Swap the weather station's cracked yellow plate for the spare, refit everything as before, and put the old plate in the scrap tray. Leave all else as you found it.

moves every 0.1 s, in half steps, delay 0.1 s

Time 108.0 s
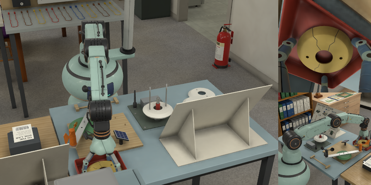C529 R469738526501600493594502535140t500421647i568537647m433538647e457653614

Ri502504499
R500496500
R500486500
R500470500
R500456500i499499500
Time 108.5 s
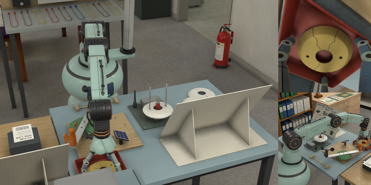C529 R469737526501600492594502535142t500419647i571542646m430540647e457652614

R500456500i498498500
R500466500
R500480500
hold
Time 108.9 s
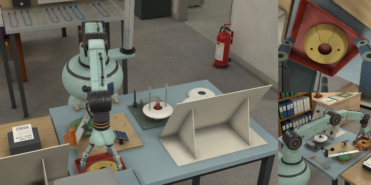C529 R469728526501600492594502535142t500419647i569540646m430540647e457647615

hold
hold
R500488500t500512500i489494500m510494500
R501474504499504498500
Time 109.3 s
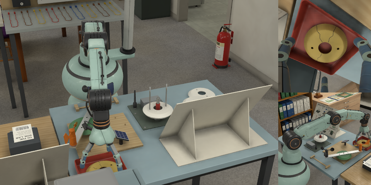C529 R469727526501600492594502535142t500419647i569540646m430540647e457647615

R509458518497516497500t500511500i490494500m509495500
R519450536496528495500t500507500i490494500m509495500
R541448563496534493500t500505500i490494500m509495500
R563456582496534493500t500505500i490494500m509495500
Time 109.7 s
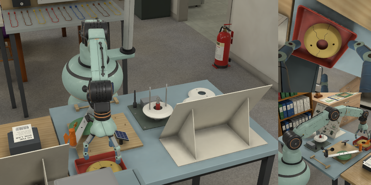C529 R471719530502599490597500524117t500433647i557533647m442534647e457634619

R577464588496534493500t500506500i490494500m509495500
R585474588496530495500t500507500i490494500m509495500
R587482586498526494500t500508500i490494500m509495500
R593484586498526492500t500509500i490494500m510494500
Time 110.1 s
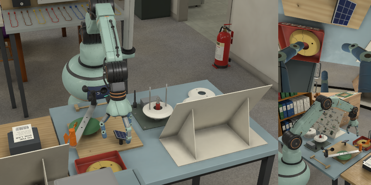C529 R486711548504599485600496499094t500440647i544526647m453527647e464611633

R592486584498526492500t500509500i490494500m510494500
R592488582500524494500t500508500i490494500m510494500
R594492582500522494500t500509500i490494500m511494500
R594494582498522494500t500512500i495497500m511494500
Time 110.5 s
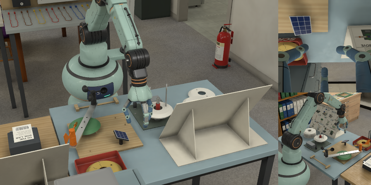C529 R506708567506598482597491480069t500451647i533519647m464521647e471601645

R592494584498522492500t500512500i495497500m505497500
R592494584500522492500t500513500m504497500
R590498583500520492500t500503499i495497499m505497499
R590498585500520492500t500504498i493496498m508495497
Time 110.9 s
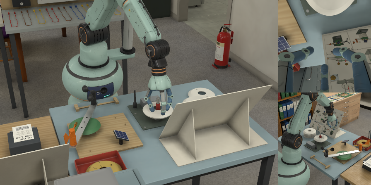C529 R527706585507597479592485464048t500465647i526515647m473516647e478596655

R589500587500522492500t500503499i499499499m502499499
R590502589498522492500t500507499i496498499m504498499
R588504591498522492500
R584506593500522492500t500499501i502501501m499501501
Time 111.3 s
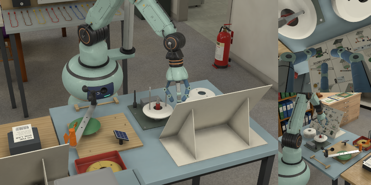C529 R546706604508597476584480450037t500470646i522512645m478512645e485595663

R583508595500522492500t500499501i505503501m496503501
R579510594499522490500
R574514600499522490500
R571518603499524490500
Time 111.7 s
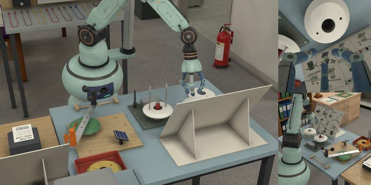C529 R564708625510596473573474437040t500471646i524514646m476514646e494596671

R565520606499524490500
R557524606499524490500
R548530609501526487500
R537536608500528485500
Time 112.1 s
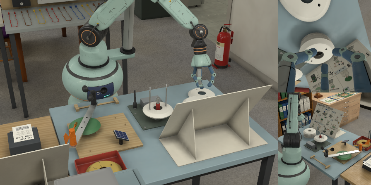C529 R578712648511594469559469425042t500471646i525515646m475515646e503600680

R522540593499528488500
R512540571499526488500
R505536540501518489500
R501528516501510496500
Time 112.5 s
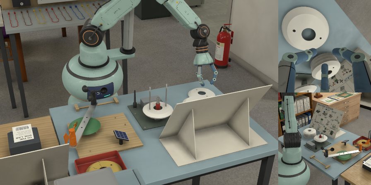C529 R584721668513593465539463416042t500471646i525515646m475515646e511604689

R499514504501504498500
hold
R498500501500500500500
hold
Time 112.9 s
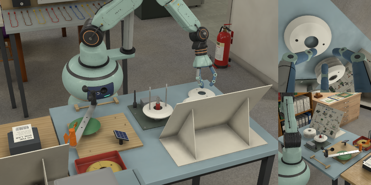C529 R584724670514593465534463414042t500471646i525515646m475515646e512606690

hold
R501512498
R502526493
R504538491
